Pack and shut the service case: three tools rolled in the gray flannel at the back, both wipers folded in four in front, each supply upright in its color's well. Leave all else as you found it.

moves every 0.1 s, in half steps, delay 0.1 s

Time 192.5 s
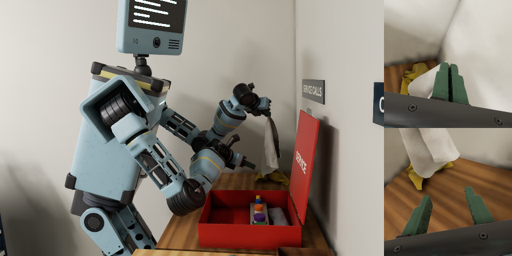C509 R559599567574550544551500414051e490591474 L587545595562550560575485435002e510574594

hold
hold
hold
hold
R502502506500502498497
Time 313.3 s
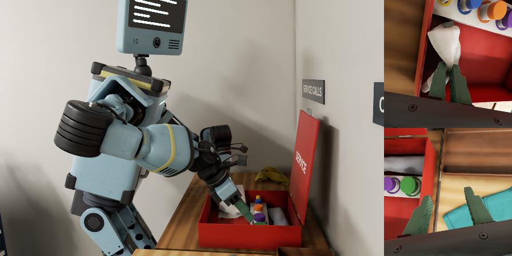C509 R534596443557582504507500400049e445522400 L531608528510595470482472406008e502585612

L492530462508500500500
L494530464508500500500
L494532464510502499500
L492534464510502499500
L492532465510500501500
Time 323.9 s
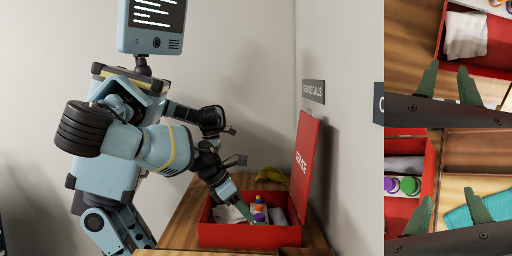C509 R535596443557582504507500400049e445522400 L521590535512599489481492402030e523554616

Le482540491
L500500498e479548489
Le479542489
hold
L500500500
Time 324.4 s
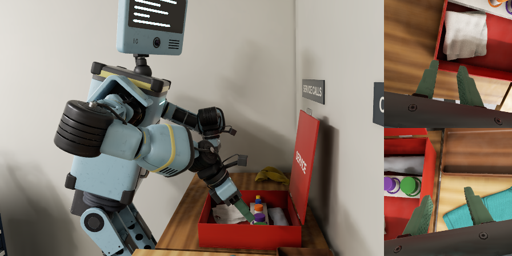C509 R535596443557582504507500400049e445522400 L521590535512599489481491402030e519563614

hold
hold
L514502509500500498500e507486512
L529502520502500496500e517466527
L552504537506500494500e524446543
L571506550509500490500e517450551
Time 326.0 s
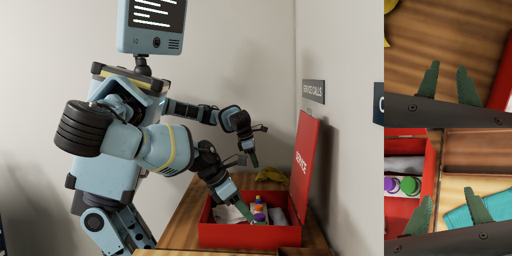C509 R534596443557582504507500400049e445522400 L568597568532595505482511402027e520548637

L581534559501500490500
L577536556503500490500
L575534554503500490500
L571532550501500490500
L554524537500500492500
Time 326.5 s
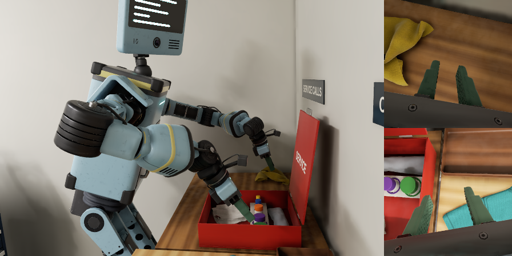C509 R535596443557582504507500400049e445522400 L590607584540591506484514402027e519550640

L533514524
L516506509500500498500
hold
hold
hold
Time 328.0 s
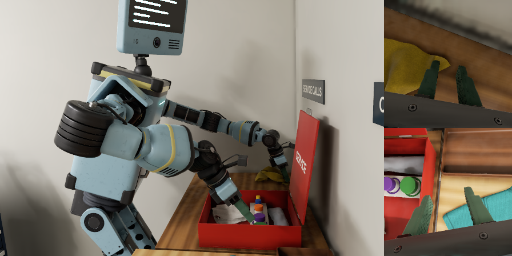C509 R535596443557582504507500400049e445522400 L608625595533594498494500400027e521555626

hold
hold
L502504500
L504508500
L508516498
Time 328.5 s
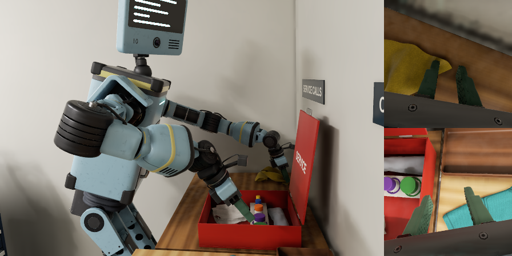C509 R535596443557582504507500400049e445522400 L609627596533594498495500400027e521555625

L508520498
L506518498
L504514500
L502508500
L500508500
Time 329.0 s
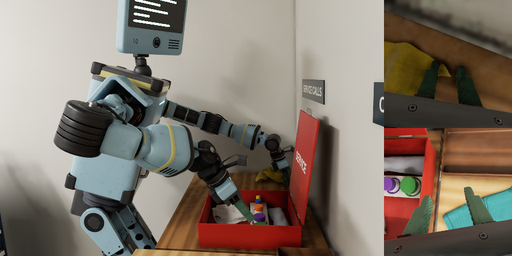C509 R534596443558582504507500400049e445522400 L610630595533594498495500400027e522556619

hold
hold
L500508502502500500495
L500506502504500500489
L500506502506500500500
L500506502506500500492
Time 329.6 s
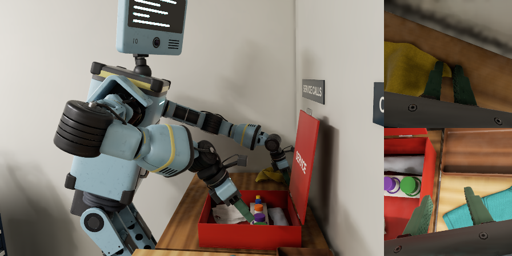C509 R534596443557582504507500400049e445522400 L611630596533594500495502400016e522556618

L500504504
L498504504500500500497
hold
L500504504
hold
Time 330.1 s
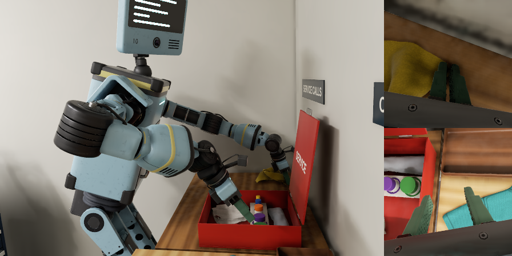C509 R534596443557582504507500400049e445522400 L611630596534594503495505400006e522556618

L500504504
hold
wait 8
L498502504
L498500504
L498496502
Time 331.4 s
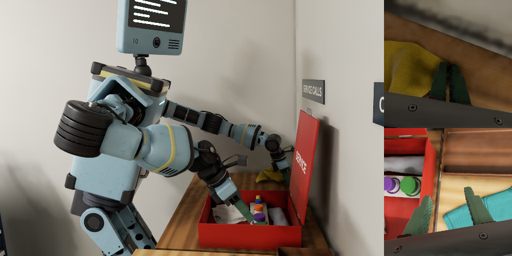C509 R534596443557582504507500400049e445522400 L611630597533594503495505400006e522556618

L498490498
L494476496498498496500
L490464493496494494500
L486454493494492492500
L484450491494492492500e493484556
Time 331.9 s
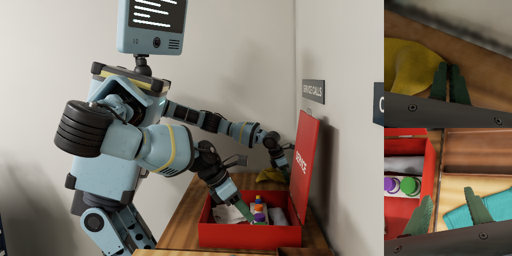C509 R535596443558582504507500400049e445522400 L609625596536593502497504400006e521556625

L486460493494494492500
L492476496
L498488496
L500494498498500500500
hold
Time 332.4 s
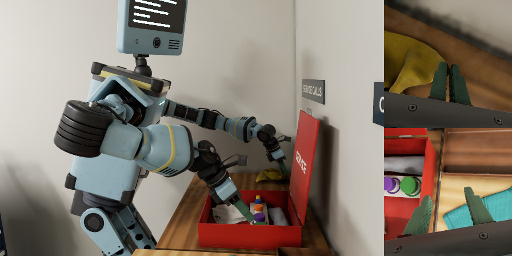C509 R534596443558582504507500400049e445522400 L607616595541591501501500400006e520553635

hold
hold
R505498512 L498494498500498496500
R510494529500500500496 L496482496502494494500
R519488551500500498500 L494466494503490488500
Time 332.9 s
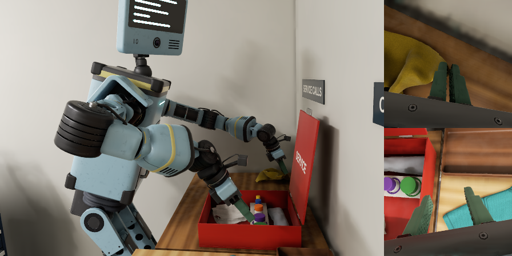C509 R535596444557582504507500400049e445522400 L606616594542591500502499400006e519553636

R526484570498500498497 L492452492503486484500
R530482582500500498500 L489448489503484482500
R531480586500500496497 L489444487503482482500
R531480586e585554527 L489442487503482480500e501484510
R533478588500500496496 L489440487503482480500
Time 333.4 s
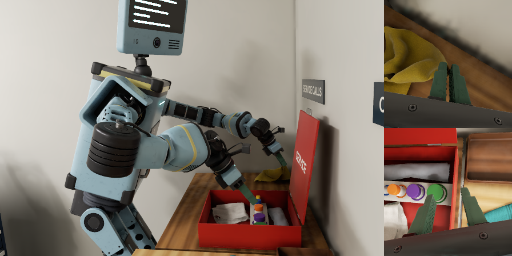C509 R542592463559581504507500400039e460535403 L604604592553584509515501401006e518551640

R533478588500500496500 L489442489503482480500
R531482588500500496500 L487444489503482482500
R525484590500498492500 L487440487505482482500
R519488591501496488500e573540556 L487438485505480482500
R513492593503496484500e561540557 L487436483503478482500e515480477
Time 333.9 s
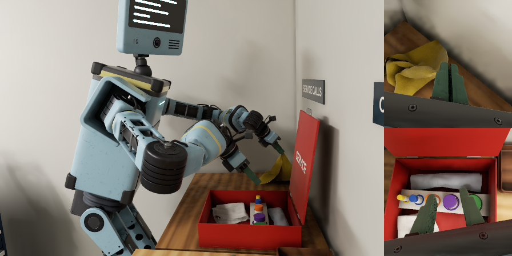C509 R550586487562578505508500400035e483549415 L600587589565573522532500405002e520547640

R507496595505494480500e551544561 L487434483503476482500e516478473
R503498596505492478500e544546565 L487432483505476482500e516478467
R503500598503492476500e542546568 L485436483505476484500e516480463
R503496598503492476500e540542572 L485434483505476484500e516478461
R503496598503492476500e534540574 L485434483505476484500e516476459
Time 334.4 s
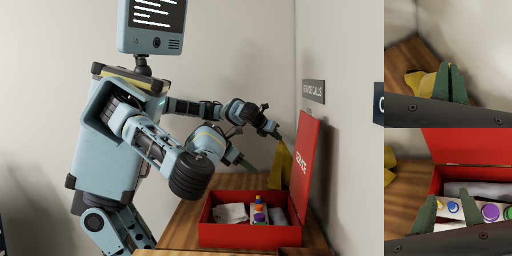C509 R552585513575565511513501401035e498561432 L597570584569561538551496414002e524542632

R503498596505492478500e530536576 L485434483505476484500e514476457
R503496596505492478500e526532576 L485434483505476482500e512474457
R501496590503492478500e522528573 L483438481503478484500e514452461
R499498584503492480500e516522567 L485444483503480486500e514406467
R500498566503494486500e511514553 L489454489503484488500e510400472
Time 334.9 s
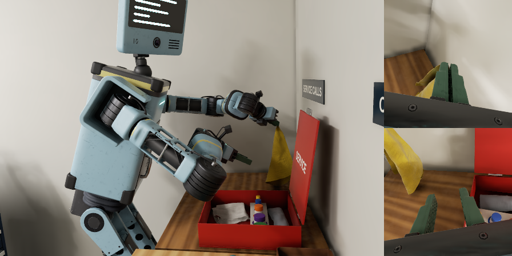C509 R553585539586548518521500402035e506570453 L592552580567549555567490427002e528534621

R502498542503496490500e506508534 L492468496502488492500e503428480
R501500520 L496488498e501468488
R500500506 Le500490496
hold
hold
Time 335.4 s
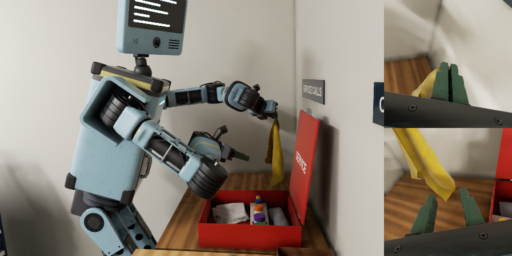C509 R553584549589541522524500403035e507572461 L590545578565544562573487433002e529518617

R500500500
hold
hold
hold
hold
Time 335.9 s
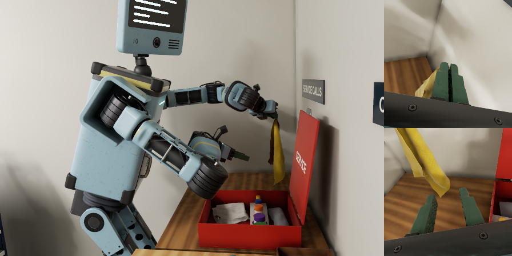C509 R553584549589541522524500403035e507572461 L590545578565544562573487433002e529518617

hold
hold
R504506508
R509514517
R516528531500500502500
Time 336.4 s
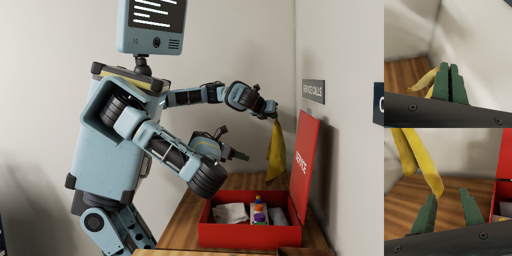C509 R553585550589541522524500403035e507572462 L590545578565544562573487433002e529518617

R522538543
R525542549498500504500
R523540547e508506544
R518530535500500502500
R511518523
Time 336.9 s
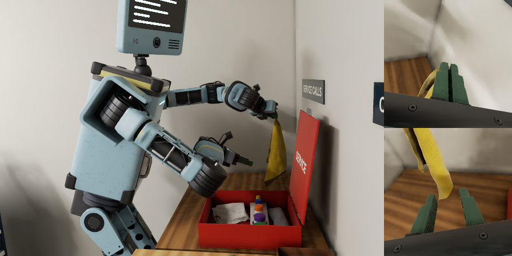C509 R559594561588543521523500403035e508575472 L590545578565544562573487433002e529518617

R505508510
hold
hold
hold
hold
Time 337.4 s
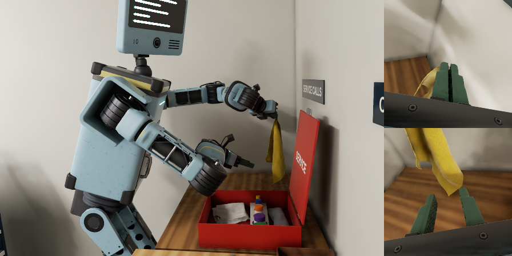C509 R560597564588543521524500403035e508576475 L590545578565544562573487433002e529518617

hold
hold
hold
hold
hold
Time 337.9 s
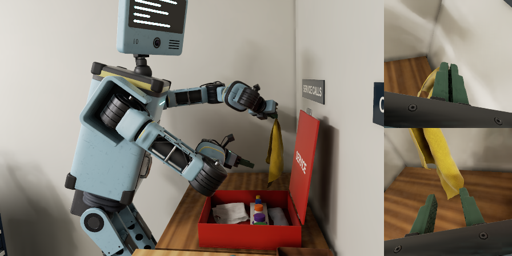C509 R560597564588543521524500403035e508576475 L590545578565544562573487433002e529518617

hold
hold
hold
hold
hold
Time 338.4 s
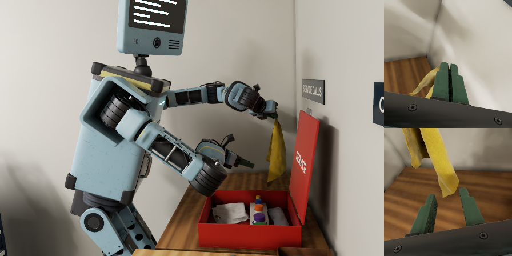C509 R560597564588543521524500403035e508576475 L590545578565544562573487433002e529518617

hold
hold
hold
hold
hold
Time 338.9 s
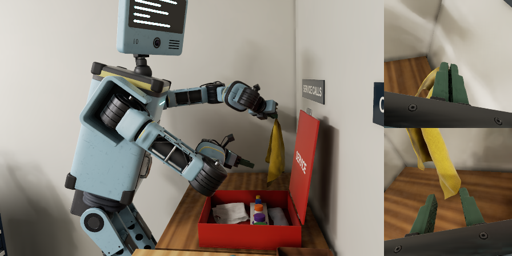C509 R560597564588543521524500403035e508576475 L590545578565544562573487433002e529518617

hold
hold
hold
hold
hold
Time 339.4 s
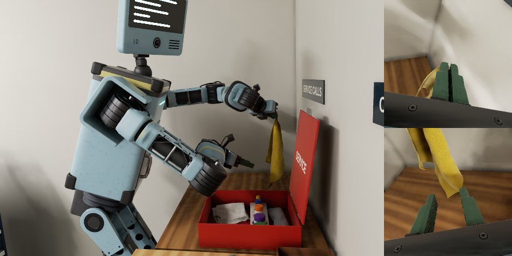C509 R560597564588543521524500403035e508576475 L590545578565544562573487433002e529518617

hold
hold
hold
hold
hold
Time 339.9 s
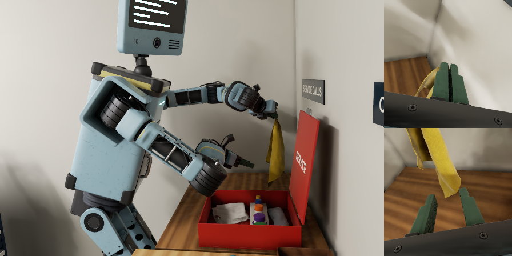C509 R560597564588543521524500403035e508576475 L590545578565544562573487433002e529518617

hold
hold
hold
hold
hold
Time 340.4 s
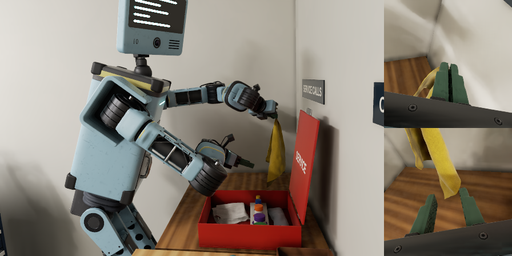C509 R560597564588543521524500403035e508576475 L590545578565544562573487433002e529518617

hold
hold
hold
hold
hold
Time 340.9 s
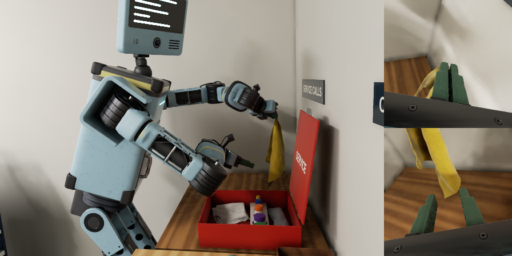C509 R560597564588543521524500403035e508576475 L590545578565544562573487433002e529518617

hold
hold
hold
hold
hold
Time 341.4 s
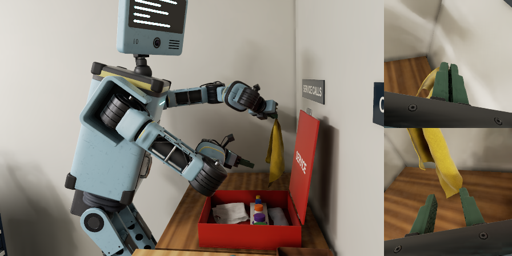C509 R560597564588543521524500403035e508576475 L590545578565544562573487433002e529518617

hold
hold
hold
hold
hold
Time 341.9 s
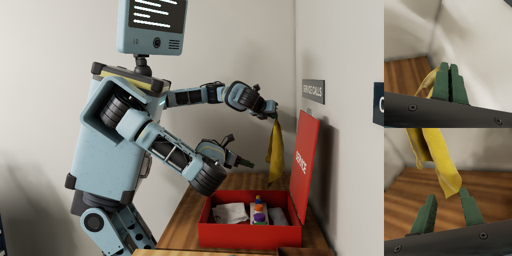C509 R560597564588543521524500403035e508576475 L590545578565544562573487433002e529518617

hold
hold
hold
hold
hold
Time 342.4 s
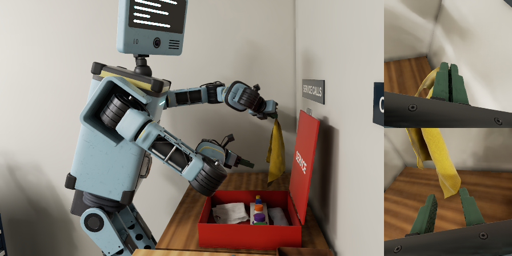C509 R560597564588543521524500403035e508576475 L590545578565544562573487433002e529518617

hold
hold
R502500508500502502497
R505502516500504502500
R510502531500506500500
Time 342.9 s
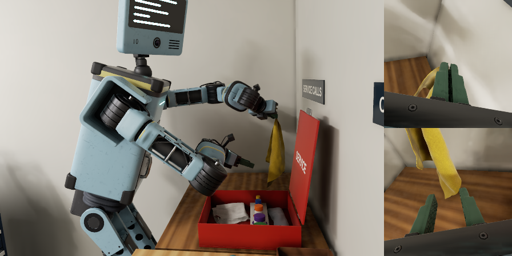C509 R561597565587544520523500403035e508576476 L590545578565544562573487433002e529518617

R514504541500510498500
R516504545500512500496e502496566
R514504543500512500500
R510500533500508500500
R507502520500506500500
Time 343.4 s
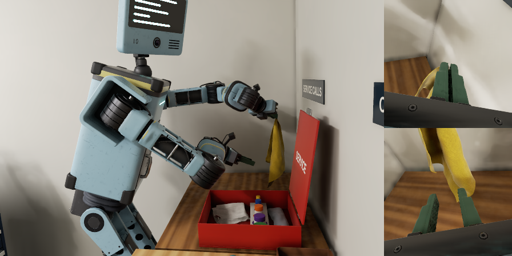C509 R564598575589544512514500401031e508575491 L590545578565544562573487433002e529518617

R503500510
hold
hold
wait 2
R508500502500496498500
R516500505502492494500
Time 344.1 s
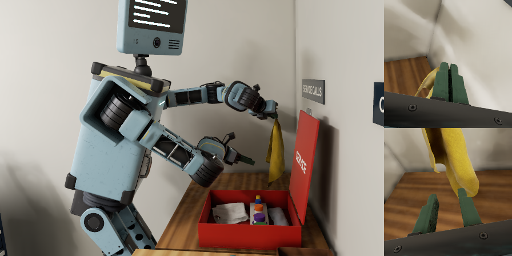C509 R565598577589543510512500401031e507576495 L590545578565544562573487433002e529518617

R528500510503488486500
R535500514503484480500
R541500516503482480500e511488489
R541500516503484484500e510486495
R541500514503490488500e508488504
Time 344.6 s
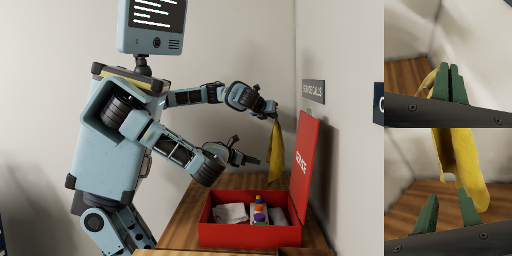C509 R572598580592532522523500403031e509574492 L590545578565544562573487433002e529518617

R537504514502494494500e505490512
R535504512502496496500e505492516
R534502510e503492516
R526502507500500498500e503494514
R516500507500500498500
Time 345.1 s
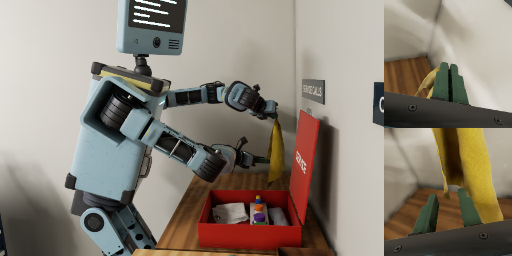C509 R583599583593525528529500404031e511571495 L590545578565544562573487433002e529518617

R508502502
hold
hold
hold
R500500500500500500492
hold
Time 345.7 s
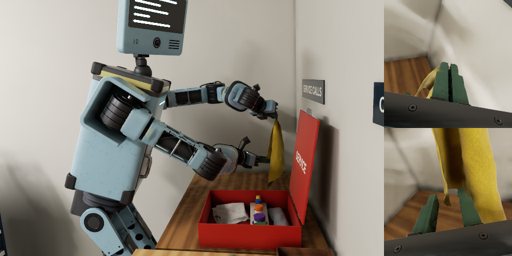C509 R585599584593524528529500404031e511571497 L590545578565544562573487433002e529518617

hold
hold
R500500500500500500486
R500502500
hold
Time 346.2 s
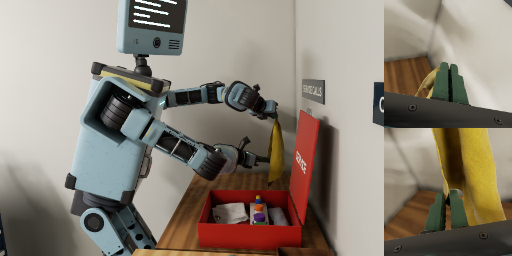C509 R585599584593524528529500404008e511571497 L590545578565544562573487433002e529518617

R498502500500500500497
hold
R500500500500500500506
hold
hold
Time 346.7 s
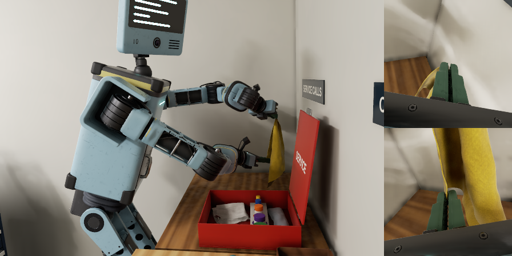C509 R585599584593524528529500404006e511571497 L590545578565544562573487433002e529518617

R500500500500500500495
hold
hold
hold
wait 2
R496498496498500500500 L500500500498502496500
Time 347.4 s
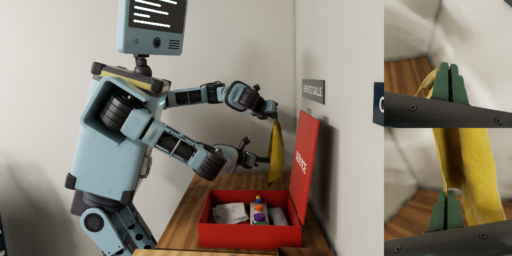C509 R585599584593524528529500404002e511571497 L590545578565544562573487433002e529518617

R493498490492500500500 L498502500496508494500e497488516
R489496481486498499500 L494506502493514490500e494480532
R483492475482498499500 L492506504489518485500
R480492471478500499500 L492510504487522485500
R480492469476500499500 L492510504487524483500
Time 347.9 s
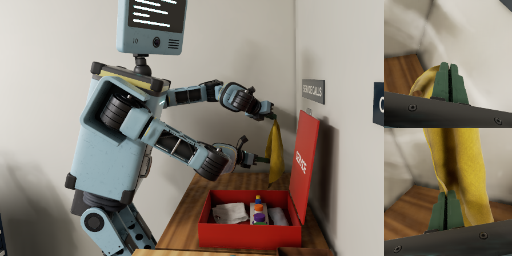C509 R582598580593527526530489405002e512570493 L589546578575541551563476426002e528516623

R482492469476500499500 L490508501487524483500
R484492471478500499500 L490508501487522485500
R487494477484500499500 L492506502491516489500
R491496485490500499500 L496504500494510492500e493500524
L498502500
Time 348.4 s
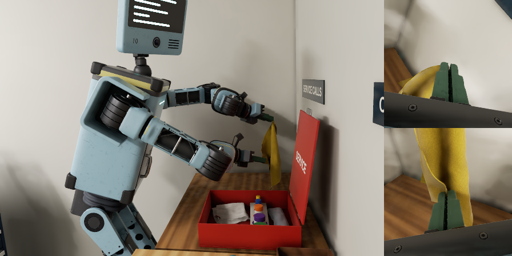C509 R577596573593530521530472409002e514568486 L587548579588535532544461419002e525519636

R500500498498500500500
hold
hold
hold
L500498498
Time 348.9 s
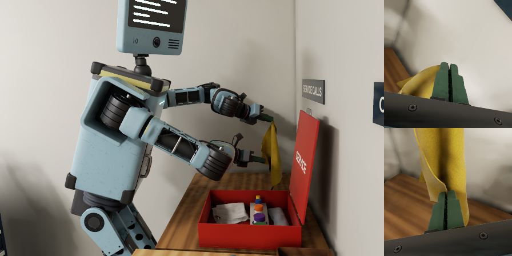C509 R577596572593531521530471409002e514568486 L587549579589534531543460419002e524519637

Le500524504
L500500498498502500500e498554508
Le496572508
Le494574502
Le492574496
